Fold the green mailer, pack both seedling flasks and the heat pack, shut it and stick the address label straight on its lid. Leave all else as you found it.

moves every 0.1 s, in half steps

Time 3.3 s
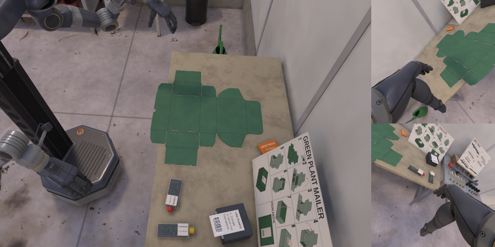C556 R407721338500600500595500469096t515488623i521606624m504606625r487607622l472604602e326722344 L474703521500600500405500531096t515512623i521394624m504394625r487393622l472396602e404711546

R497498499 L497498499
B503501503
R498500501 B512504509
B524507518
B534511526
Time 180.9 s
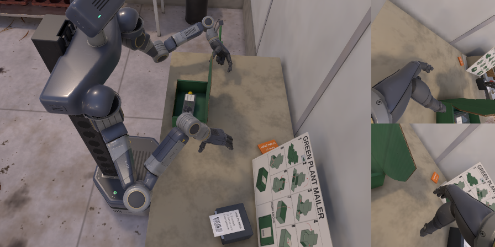C556 R533745386503599490595500531096t515487623i521606624m504606625r488607622l472605602e462729328 L548751511481527406412453505096t515512623i523395624m506394626r490460566l479461559e466748531

R582502536
R600504543500498500500
R601502542499498498500e577468542
R599502539499498498500e571466544
R600506536501498497500e565472550
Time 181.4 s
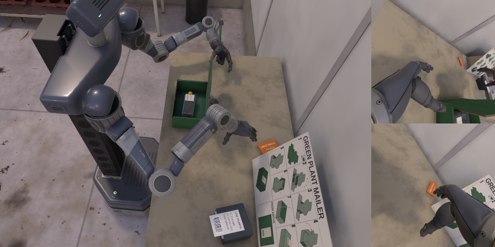C556 R561746397502599490594501533096t515487623i521606624m504606625r488607622l472605602e482721338 L548751511481527406412453505096t515512623i523395624m506394626r490460566l479461559e466748531

R602512532e559476554
R601518528e555476559
R600526522e550478563
R596536517
R586546512
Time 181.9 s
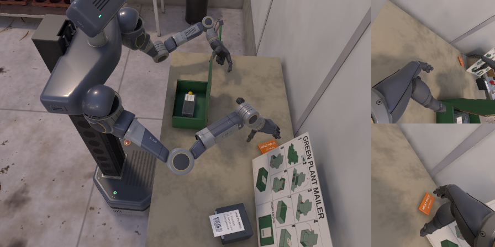C556 R588754404502599490594501534096t515487623i521606624m504606625r488607622l472605602e497715354 L548751511481527406412453505096t515512623i523395624m506394626r490460566l479461559e466748531

R575554507
R556560501
R538560496
R518538495
hold
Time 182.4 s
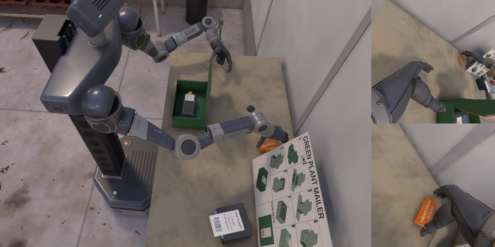C556 R599767405503599490594501534096t515487623i521606624m504606625r488607622l472605602e502715369 L548751511481527406412453505096t515512623i523395624m506394626r490460566l479461559e465748531

hold
hold
hold
hold
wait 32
R496516498
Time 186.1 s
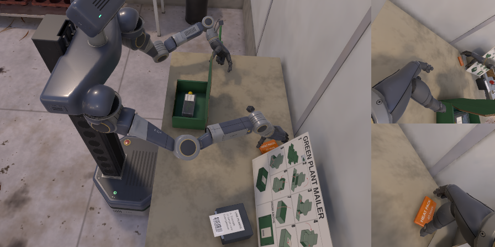C556 R599767405504599490594500534096t515487623i521606624m504606625r488607622l472605602e502715368 L548751511481527406412453505096t515512623i523395624m506394626r490460566l479461559e466748531

R495530496500498500500
R496532498
R496524498
R494514499
R496504498
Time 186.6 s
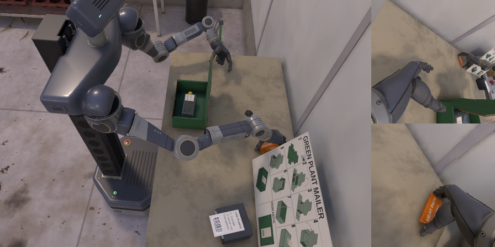C556 R599774404504599490594500535096t515487623i521606624m504606625r488607622l472605602e501718370 L548751511481527406412453505096t515512623i523395624m506394626r490460566l479461559e466748531

hold
Rt500504501i500492501m500495500r500496500l500497502
Rt500505501i500490501m500494500r500495500l500496502
Rt500505501i500492501m500494501r500496500
Rt500507501i500492501m500494501r500496500
Rt500506500i500492500m500494500r500496500
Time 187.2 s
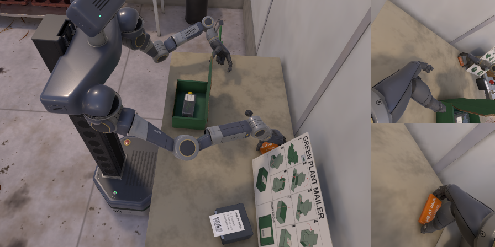C556 R599774404504599490594500535090t515494624i521597625m504599625r488601622l472601604e501718370 L548751511481527406412453505096t515512623i523395624m506394626r490460566l479461559e466748531

Rt500501500i500498500r500496500
Rm500495500r500496500
Rt500509501i500494501m500499500r500491500l501495503
Rt500519502i500490501m500498500l501490505
Rt500526502i500485501m500496500r500498500
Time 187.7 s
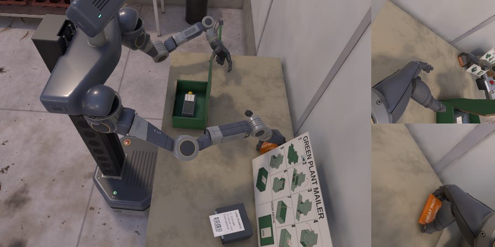C556 R599774404504599490594500535087t516494624i521595625m504596625r488594622l472598606e501718369 L548751511481527406412453505096t515512623i523395624m506394626r490460566l479461559e466748531

Rt499526501i500485501m501494500r500497500
Rt499525501
Ri499484501
Rm500494500
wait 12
Rt498524501i500484501
hold
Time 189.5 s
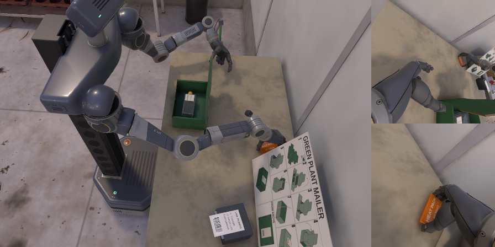C556 R599774404504599490594500535085t515496624i521595625m504596625r487596621l473591609e501718369 L548751511481527406412453505096t515512623i523395624m506394626r490460566l479461559e466748531

hold
hold
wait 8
R494474499
R487448499t500524501r501495501e503480479
R471420500
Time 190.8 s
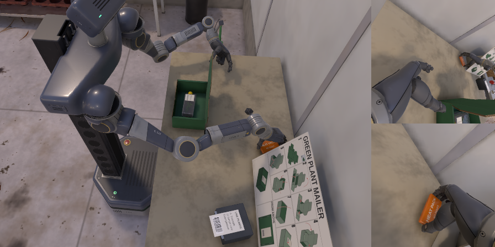C556 R598769404504599490594500535085t514496624i521595625m504596625r488596621l473591609e501716367 L548751511481527406412453505096t515512623i523395624m506394626r490460566l479461559e466748531

R450410501
R427416496
R408434490
R396454479501494502500e458514427
R392466470501486502500e448518427
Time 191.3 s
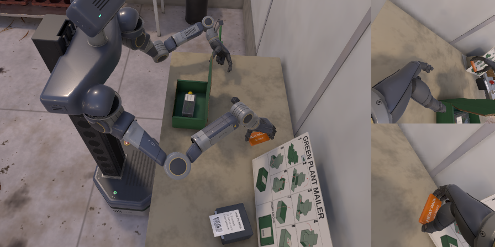C556 R578750403505599490593499536085t514496624i521595625m504596625r488596622l473591609e493717349 L548751511481527406412453505096t515512623i523395624m506394626r490460566l479461559e466748531

R390476466499480503500t501524501i499485501r500496500e439522432
R389482465499476503500e434524439
R389488462499470503500e426526441
R390494459501464502500e418530447
R391496458501462502500e415526454
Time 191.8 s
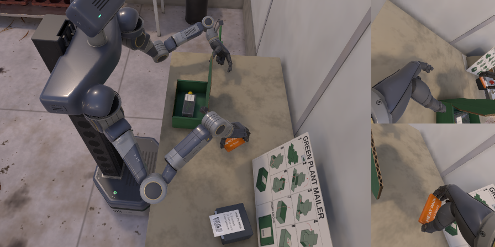C556 R549746393507599492582499558085t515496624i521595625m504596625r488596622l473591609e473725332 L548751511481527406412453505096t515512623i523395624m506394626r490460566l479461559e466748531

R398498461501464502500e419520463
R435498476500476500500
hold
R497500499
R500498500499500503500
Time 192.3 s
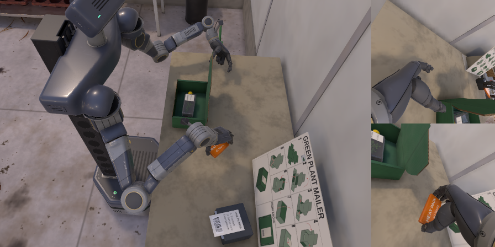C556 R535746388508599493571499571085t515496624i521595625m504596625r488596622l473591609e461728327 L548751511481527406412453505096t515512623i523395624m506394626r490460566l479461559e466748531

hold
hold
hold
hold
B495500500
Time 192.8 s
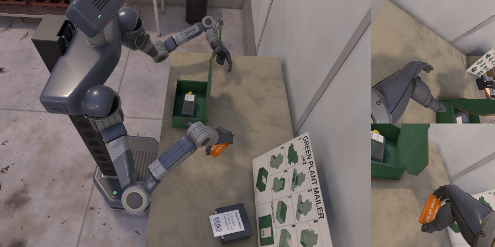C556 R535745388507599493571500571085t515496624i521595625m504596625r488596622l473591609e461727327 L548751511481527406412453505096t515512623i523395624m506394626r490460566l479461559e466748531

B483499500
B468498501
R487494499 B455497501
B447496501
B446496501
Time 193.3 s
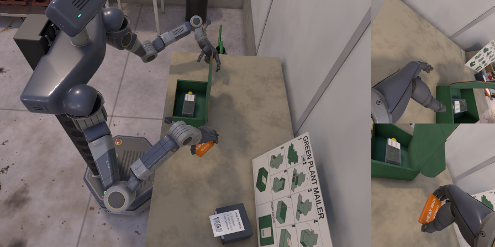C556 R516745389507599493570500571085t515496624i521595625m504596625r488596622l473591609e443728327 L529751511481527406412453504096t515512623i523395624m506394626r490460566l479461559e447748531

B451496501
B461497500
R507502500500500500500 B475498500
B490499500
R504502499
